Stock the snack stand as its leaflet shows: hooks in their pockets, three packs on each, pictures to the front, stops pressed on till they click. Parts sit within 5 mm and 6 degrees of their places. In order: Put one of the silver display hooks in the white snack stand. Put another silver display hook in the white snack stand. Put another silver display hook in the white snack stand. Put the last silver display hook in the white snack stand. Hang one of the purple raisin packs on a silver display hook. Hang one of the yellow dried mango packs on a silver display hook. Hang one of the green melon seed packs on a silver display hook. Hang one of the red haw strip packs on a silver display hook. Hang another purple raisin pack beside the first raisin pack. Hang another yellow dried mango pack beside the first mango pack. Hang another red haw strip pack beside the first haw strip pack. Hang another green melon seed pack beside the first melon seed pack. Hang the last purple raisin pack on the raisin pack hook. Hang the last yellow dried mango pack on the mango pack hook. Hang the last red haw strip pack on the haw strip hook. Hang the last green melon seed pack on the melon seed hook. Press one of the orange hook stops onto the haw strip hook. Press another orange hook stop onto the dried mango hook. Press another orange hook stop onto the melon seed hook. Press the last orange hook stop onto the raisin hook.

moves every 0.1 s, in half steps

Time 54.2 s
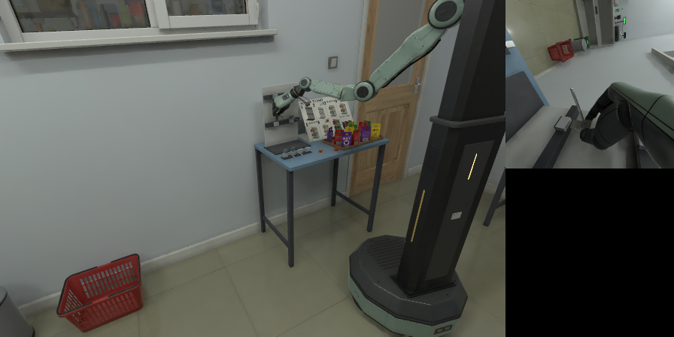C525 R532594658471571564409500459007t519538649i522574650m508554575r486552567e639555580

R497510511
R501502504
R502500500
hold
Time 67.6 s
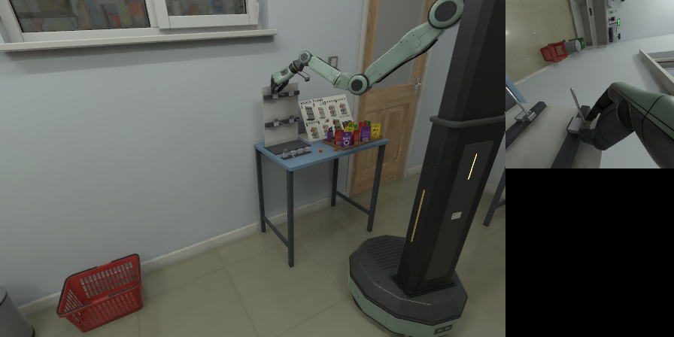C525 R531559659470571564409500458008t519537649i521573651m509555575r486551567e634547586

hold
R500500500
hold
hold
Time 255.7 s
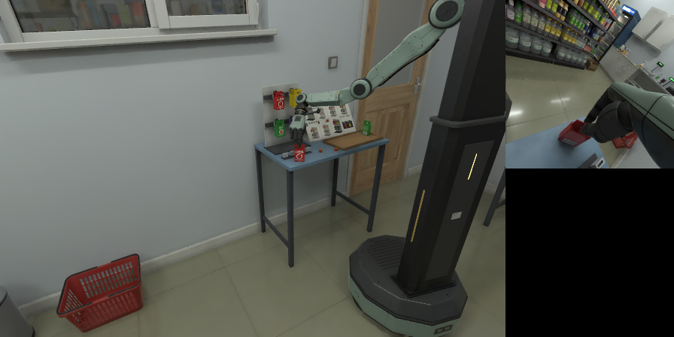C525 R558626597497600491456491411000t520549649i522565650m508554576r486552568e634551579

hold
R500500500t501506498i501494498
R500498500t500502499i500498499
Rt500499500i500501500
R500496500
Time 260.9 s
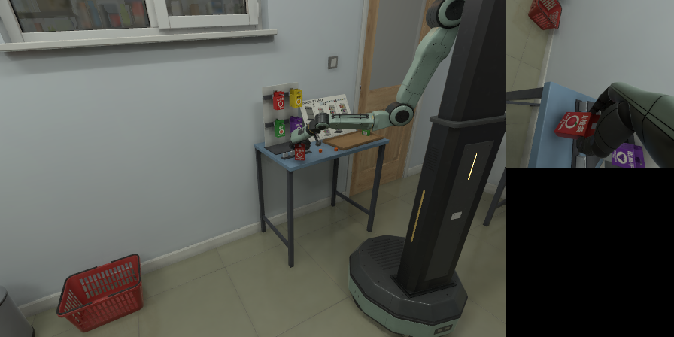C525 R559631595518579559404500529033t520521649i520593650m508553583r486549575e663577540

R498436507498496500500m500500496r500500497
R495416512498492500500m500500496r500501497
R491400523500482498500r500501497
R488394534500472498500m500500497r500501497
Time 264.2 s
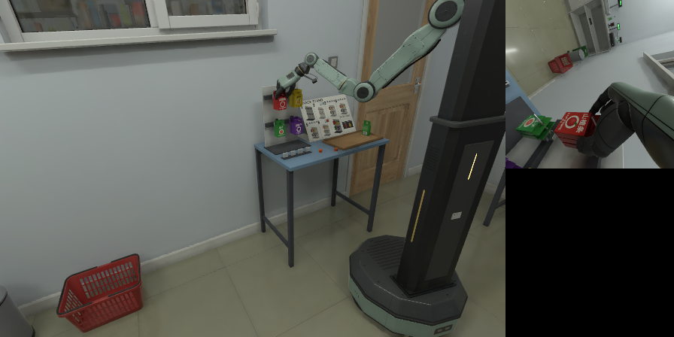C525 R539565643474579555410500457033t520521649i519593650m508554576r486552568e639555579

hold
R501498498t501508499i501492499
Rt500503500i500497500
R502498500t500499500i500501500
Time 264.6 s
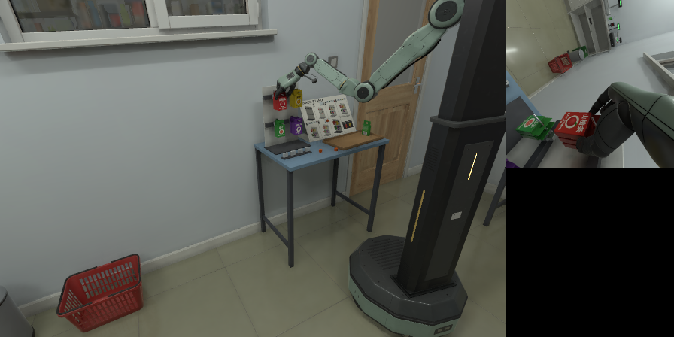C525 R539565643474579555410500457034t520520649i519593650m508554576r486552568e639555578

hold
Rt500499500i500501500
R500500500t500499500i500501500
Rt500497500i500503500
Rt500493500i500507500m500499504r500498503
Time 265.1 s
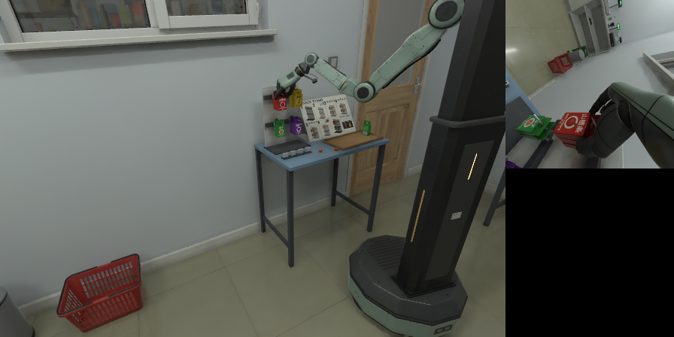C525 R539565643474579555410500457037t520518649i519596650m508554576r486552568e639555578

Rt500491500i500509500m500498508r500497507
Rt500491500m500498509r500497508
Rm500500507r500498508
R501496498t500504500i500499500m500501506r500499506
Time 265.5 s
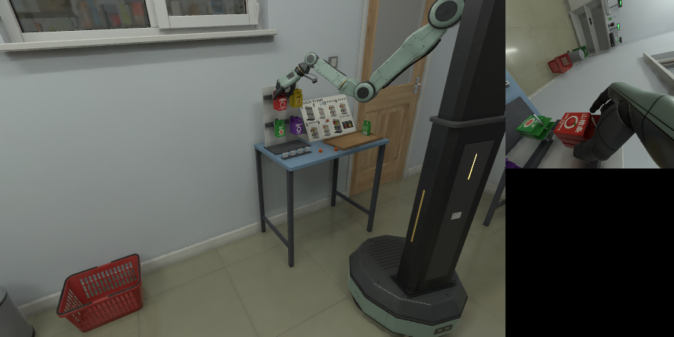C525 R539565643474579555410500457050t520508649i519604650m508552585r486549576e639555578

R507480486t499509500i500494500
R513462472t500511500i500491500
R525448462500506502500t500510500i500490500
R539450459497514503500t500510500i500489500
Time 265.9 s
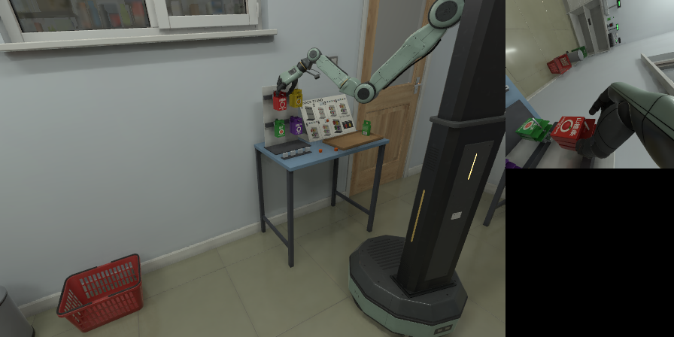C525 R543558637474579556409499459037t520519649i519596650m508553589r486548580e639557576

R567470470494532508500t500509500i500489500
R592496487491550513500t500509500i501489500
R603520508489558513500t500510500i501489500
R605536524489560513500t500511500i501489500
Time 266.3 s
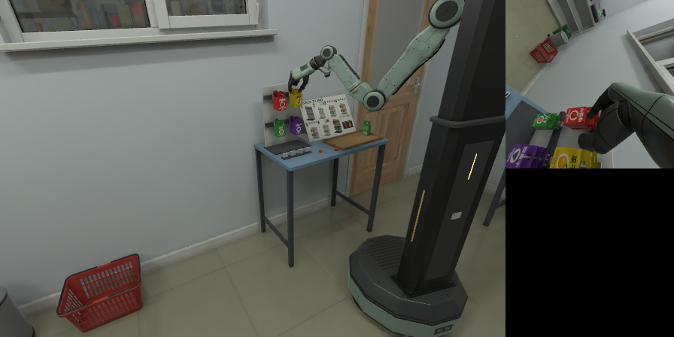C525 R562556634486581557401489491019t519530649i520583650m508553589r486548580e650566568

R604544535491562513500t500505500i500494500
R604546541491562513500t500505500i501495500
R603542546491562515500t500503499i500496499
R601538548493562514500t500507498i501492498m500500498r500500498
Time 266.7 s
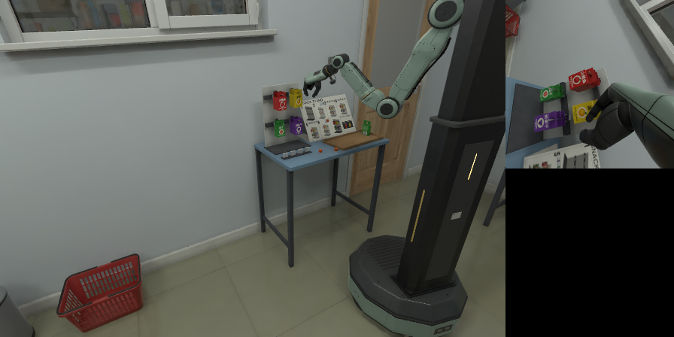C525 R585565642502585553410479537008t520537649i521575650m508553589r486548580e663574560

R600534551493562514500t500502499i500498499m500500501r500501500
R600532551493562514500t500499500i500501500r500500501
R598530551495562514500r500500501
R598530551495564514500i500502501
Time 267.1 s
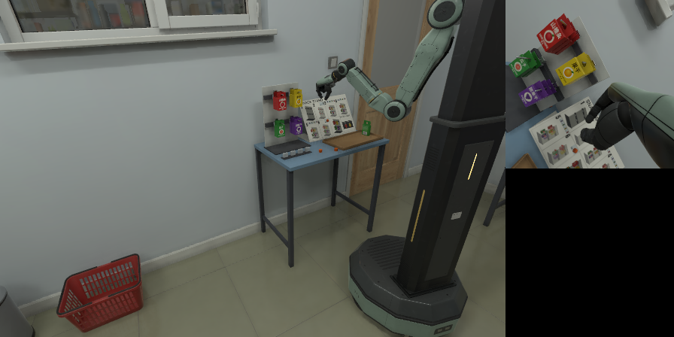C525 R608573653515589544439473575005t519539648i521573649m508553590r486548580e670577556

R598528551496564516500
R599528549498562515500
R599528549497562513500
R599528547497562513500
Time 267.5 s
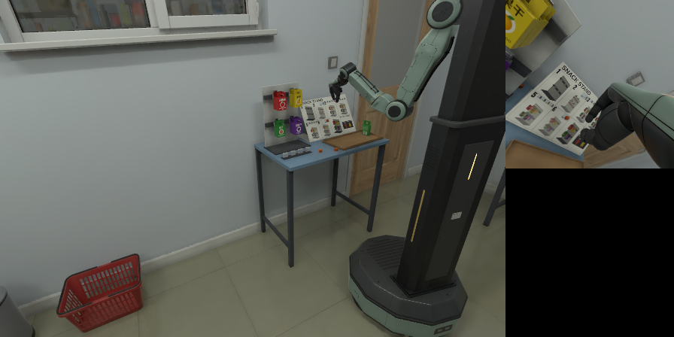C525 R630579663521593531484472595006t519538648i521574650m508553590r486548580e672577558

R599528547498562515500
R599530547498562515500
R601530546499562513500
R598528545499562513500
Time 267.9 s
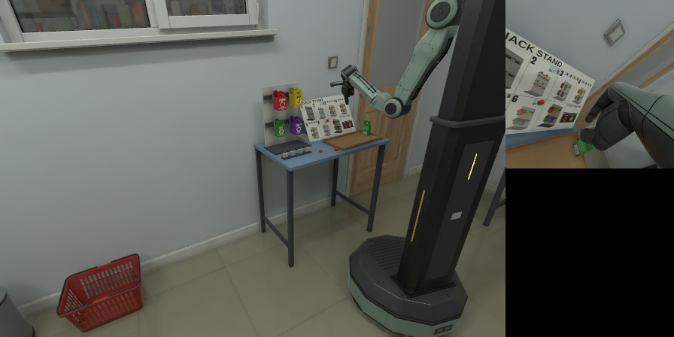C525 R652586673521596519532474591006t519538648i521574650m508553590r486548580e673575565

R598528543500562515500
R600530542500562515500
R601532540500562515500
R599532539499562513500
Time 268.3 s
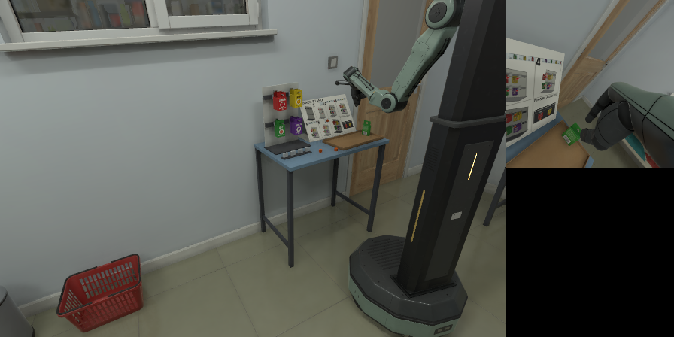C525 R673593681516598509573482566006t519538648i521574650m508553590r486548580e674570577

R592536538499560513500
R583542534499554513500
R566550524500540508500
R547554515501528504500
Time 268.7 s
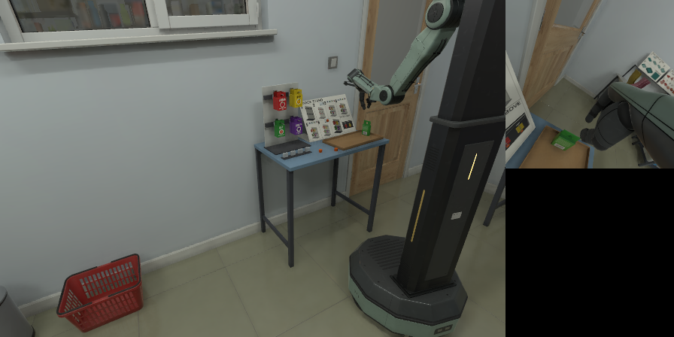C525 R691602688509600503594490532006t520538648i521574650m508553590r486548580e678564590

R522556507500516502500
R507554502
R500544500
R500530500
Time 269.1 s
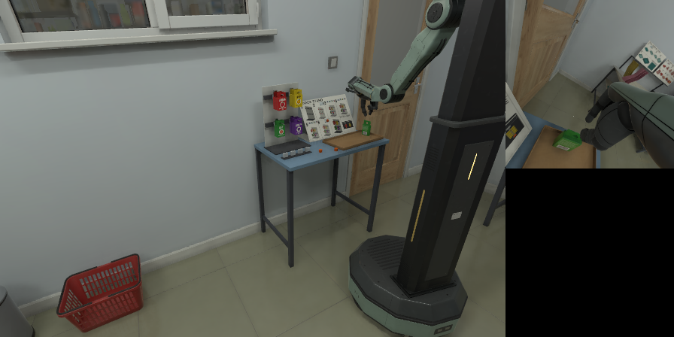C525 R694614689508600503596491526006t519538648i521574650m508553590r486548580e679563592

R500514500
hold
hold
R499520496500498500500
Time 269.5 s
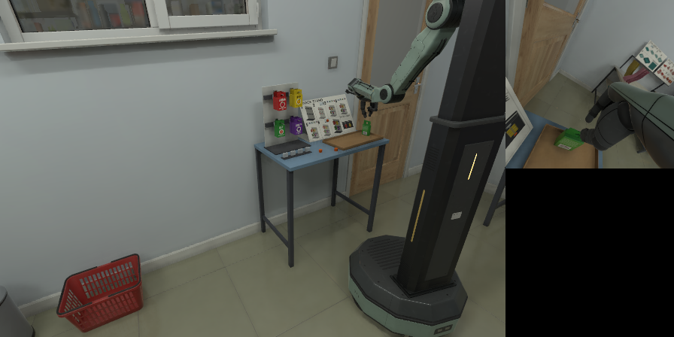C525 R694616689508600503596491526006t519538648i521574650m508553590r486548580e679563591

R501540496500498502500
R503540495500498502500
R501530498
R500518500
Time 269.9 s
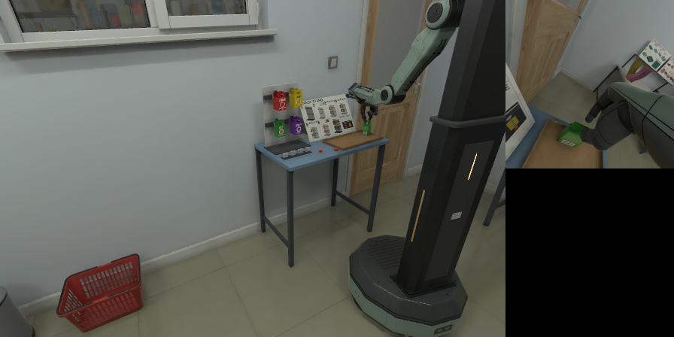C525 R695624688508600503596492527006t520538648i521574650m508553590r486548580e679564590

hold
hold
hold
Rt500501500i500498500
R500502500500500498500t500504500i500495500
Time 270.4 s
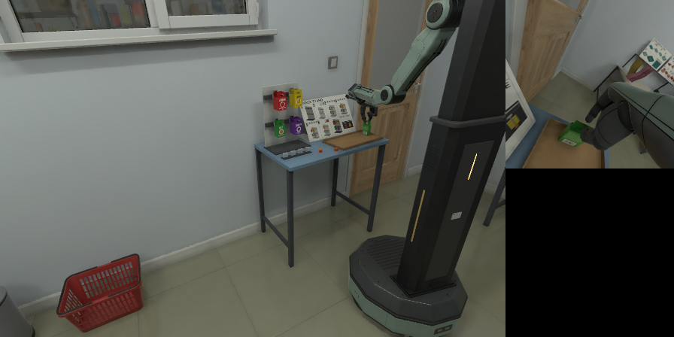C525 R695624689508600503596492527005t520539648i521573650m508553590r486548580e679564590

Ri500495500
Rt500504500i501495500
Rt500504500i501494500
Ri501495500
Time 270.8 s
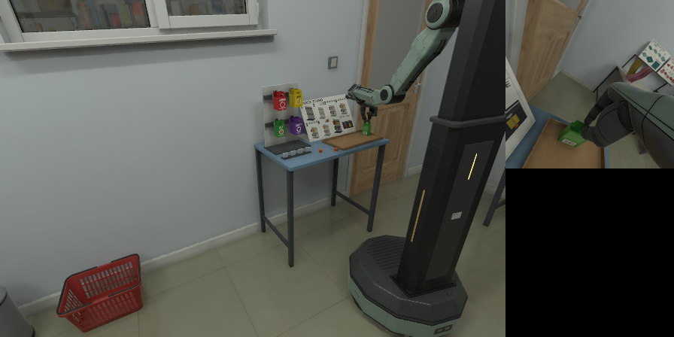C525 R694625689508600503596491527000t520544648i522567651m508553590r486548580e679564590

Rt500504500i501494500
Rt500504500i500496500
Rt500504500i500498500
Rt500502499i500496498m500500499
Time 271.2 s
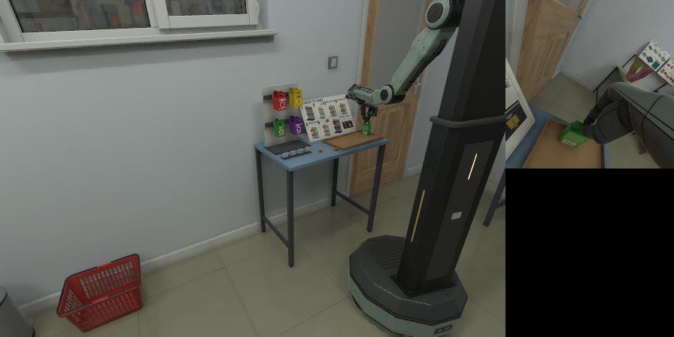C525 R694625689508600503596491527000t520546649i522564651m508553590r486548580e679564590

R500496500t500506497i501492497m500499496r500500497
R500478500r500500496
R498456499500498500500t501507498i501492498m500500496
R485442491498486500500m500500496r500500496
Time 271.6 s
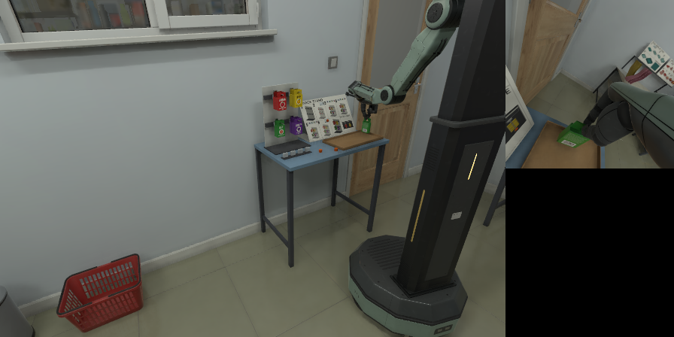C525 R694618688508600503595491529000t519546648i522562650m508552586r486548576e679564590

R468438481496472501500m500500496
R451452471494456501500m500500496r500500497
R437472463492442502500t501508498i501494498m500500496r500501497
R429484458492436502500
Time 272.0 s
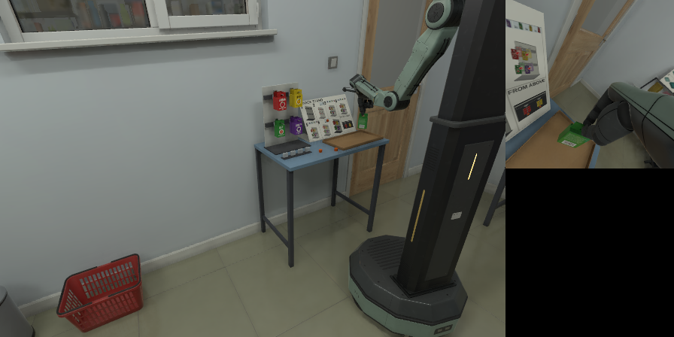C525 R682609681506600501578494562000t519545649i523561650m508552580r486549572e679570579

R429490458493436504500m500500496r500501497
R429496458493436504500
R429498456493436504500m500501497r500501497
R426496455493436504500
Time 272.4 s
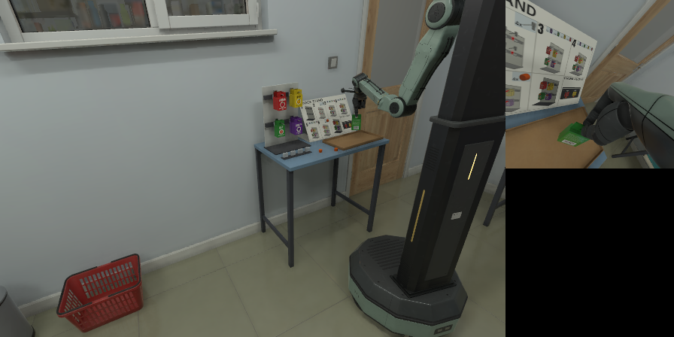C525 R666607672505600498539500592000t519545649i523561650m508553577r486550569e681576566

R426496455495436503500
R426498455495436503500m500501499r500501499
R428500453495436503500
R428500453495434505500
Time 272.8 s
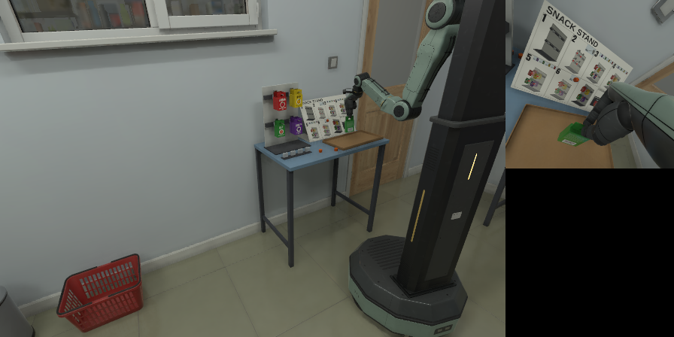C525 R650607661505600497491503600000t519545649i523561650m508554576r486551567e682578558

R428500453493434506500
R428498453495436505500
R428498453495436505500
R429500450495436505500
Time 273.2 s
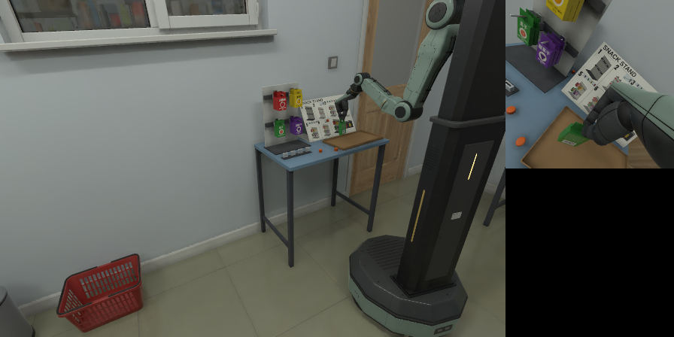C525 R634606651504600496444505583000t519545649i523561650m508554575r486551567e682578556

R429500450495436505500
R429500450495436505500
R431500450495436505500
R431500450498434507500
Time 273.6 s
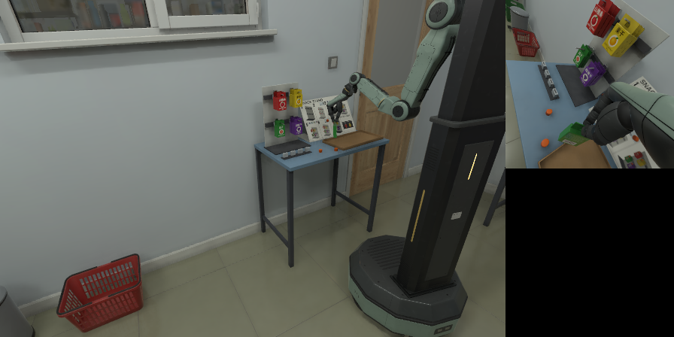C525 R619606639504600497412505546000t519545649i523561650m508554575r486551567e680578558

R431500450498434507500
R433500449496436507500
R433500449496436507500t502509497i501496499
R433502449496436507500
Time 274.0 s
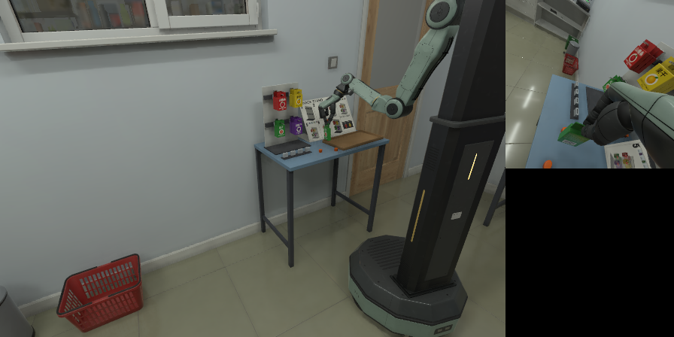C525 R604606628501600497400501498000t520545649i523561650m508554575r486551567e675576564

R435502449496436507500
R435502449498436507500
R435504449498436507500
R438506450498438507500
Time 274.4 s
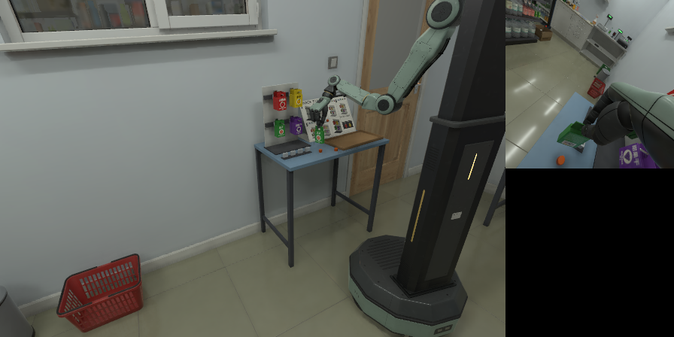C525 R589607616498600496413497451000t520546648i523562650m508554575r486551567e665571570

R440510453498440507500
R447520456498444507500
R457530462498454507500
R473546476497472505500
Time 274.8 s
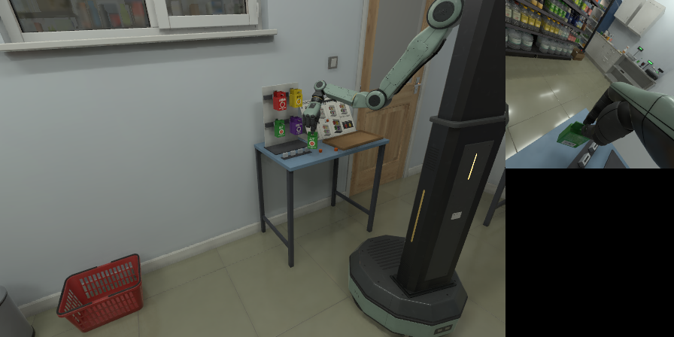C525 R578613607496600494438492422000t520546648i523562650m508554575r486551567e654566575

R487556491499488502500
R498552499
R500542500
R502532500500500500500
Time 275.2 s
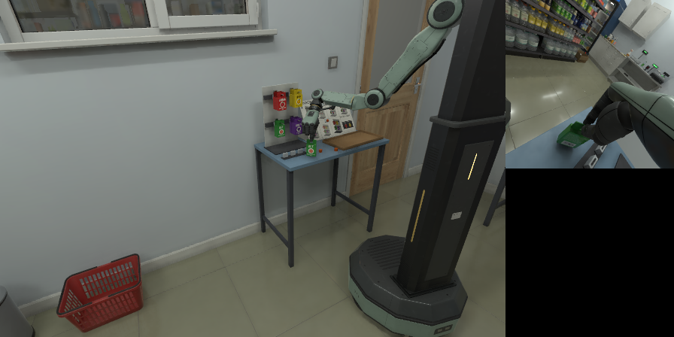C525 R578624607496600493441492420000t520546648i523562650m508554575r486551567e653564576

R500522500
R500510502
hold
hold
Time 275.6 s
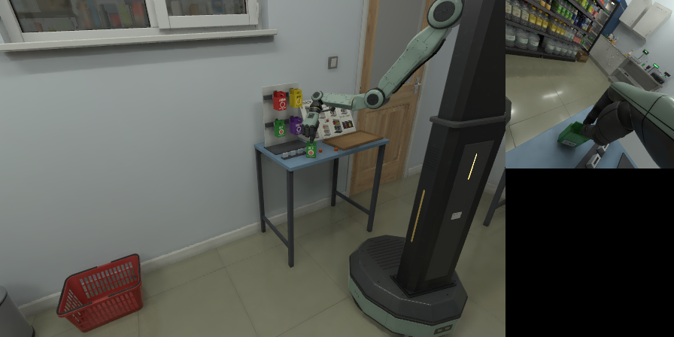C525 R578626607496600493441492420000t520546648i523562650m508554575r486551567e652564576

hold
Rt501504499i500497499
R500500498t500499500i500501500
R500498500
R500496500
R500486500t501500500i500503501
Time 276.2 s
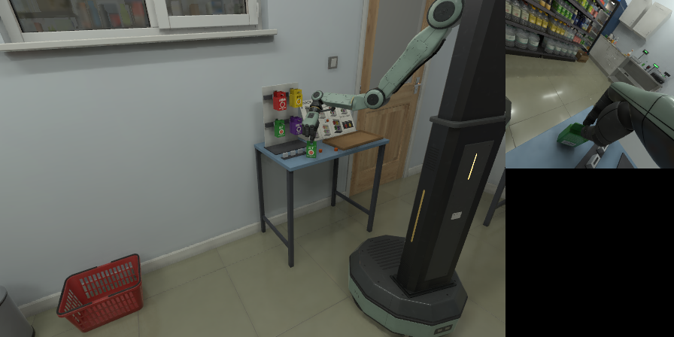C525 R578625607496600493441492420000t519543649i523561650m508554575r486551567e652564576

R500474500
R500464500502504501500t500496499i499509500m500500501r500500501
R500460498506512500500t500492499i498514499m500499506r500498506
R497468497514524498500t499489500i497516500m500499507r500499506
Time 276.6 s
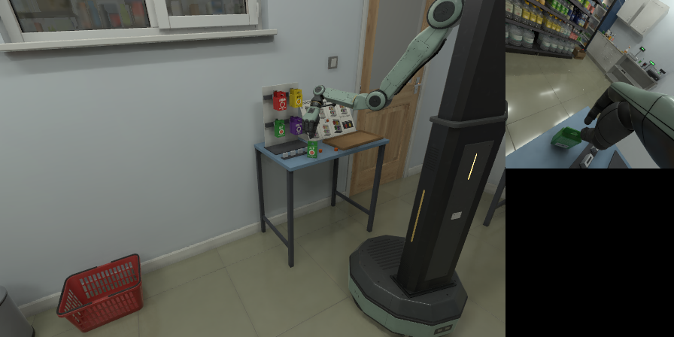C525 R578617607495600497435495424005t520538648i522571650m508553579r486550571e654566574

R495480495520536499500t500488501i498513500r500499506
R494494493525546500500t500488501i498510500m500497506r500499506
R494504491527552501500t500488500i499509499m500498505r500499506
R496510493530552503500t500488500i499510500m500499505
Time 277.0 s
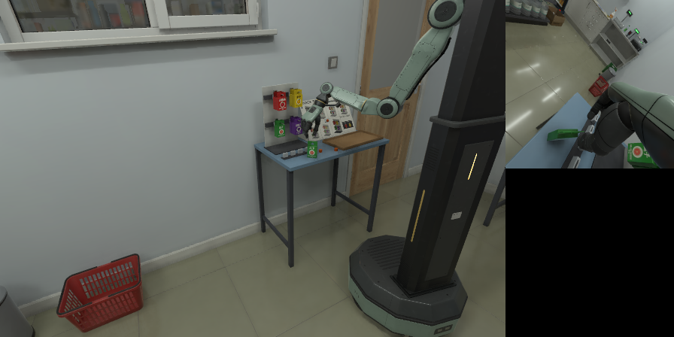C525 R576616606498598518412507452025t519524649i520585650m508551586r486549578e663574561

R496512493532552502500t500488500i500511500
R496514493532554502500t500488500i500511500m500501502
R497516495530552505500t500491500i500509500m500501502
R499514496530548505500t500495500
